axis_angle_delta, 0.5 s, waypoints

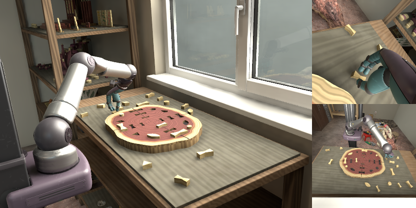R 479 512 48, 0 0 -100, -42 91 0, 17, tips 15 30 124, 24 61 126, 6 62 125, -10 40 66, -21 39 59. Base. Camera -94 -978 582, 46 83 -31, 86 -50 -6

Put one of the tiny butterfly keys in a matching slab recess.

position: 0.0 0.0 -1.6; rotation: 0.05 -0.27 -0.96 0.7; gripper: 0.2; thumb: 0.0 0.6 0.0; index: 0.0 -0.8 -0.1; middle: 0.0 -1.0 0.0; ring: 0.0 0.0 -0.1; little: 0.0 0.0 0.1
base: 0.0 0.0 0.0
